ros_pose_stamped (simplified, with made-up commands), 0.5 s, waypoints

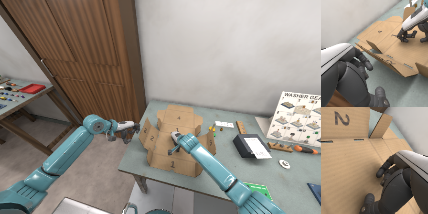R 489 14 -1, 1 0 -100, 90 43 1, 26, tips 16 19 106, 16 75 107, 6 44 74. L 421 235 105, -8 -29 -95, -94 34 -3, 27, tips 17 -18 107, 16 -75 107, 6 -44 74. Base. Head 13 42. Camera 127 18 633, 72 17 -67, 23 -97 0
right_pose: {position: {x: 0.4890, y: 0.0144, z: -0.0014}, orientation: {x: 0.534, y: 0.845, z: 0.005, w: 0.004}}
right_gripper: {position: 0.0255}
right_thumb: {thumb_x: 0.0162, thumb_y: 0.0187, thumb_z: 0.1063}
right_index: {index_x: 0.0164, index_y: 0.0747, index_z: 0.1072}
right_middle: {middle_x: 0.0061, middle_y: 0.0438, middle_z: 0.0742}
left_pose: {position: {x: 0.4205, y: 0.2346, z: 0.1047}, orientation: {x: 0.568, y: -0.809, z: 0.099, w: 0.117}}
left_gripper: {position: 0.0267}
left_thumb: {thumb_x: 0.0166, thumb_y: -0.0179, thumb_z: 0.1069}
left_index: {index_x: 0.0164, index_y: -0.0753, index_z: 0.1075}
left_middle: {middle_x: 0.0061, middle_y: -0.0438, middle_z: 0.0743}
base: {forward: 0.0000, left: 0.0000, turn_left: 0.000}
head: {pan: 0.230, tilt: 0.739}

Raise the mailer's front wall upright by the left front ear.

right_pose: {position: {x: 0.4883, y: 0.0130, z: -0.0105}, orientation: {x: 0.536, y: 0.844, z: -0.001, w: 0.001}}
right_gripper: {position: 0.0307}
right_thumb: {thumb_x: 0.0179, thumb_y: 0.0183, thumb_z: 0.1074}
right_index: {index_x: 0.0144, index_y: 0.0830, index_z: 0.1102}
right_middle: {middle_x: 0.0061, middle_y: 0.0434, middle_z: 0.0742}
left_pose: {position: {x: 0.3632, y: 0.2466, z: 0.1233}, orientation: {x: 0.467, y: -0.882, z: 0.033, w: 0.059}}
left_gripper: {position: 0.0270}
left_thumb: {thumb_x: 0.0166, thumb_y: -0.0180, thumb_z: 0.1069}
left_index: {index_x: 0.0161, index_y: -0.0758, index_z: 0.1072}
left_middle: {middle_x: 0.0061, middle_y: -0.0434, middle_z: 0.0744}
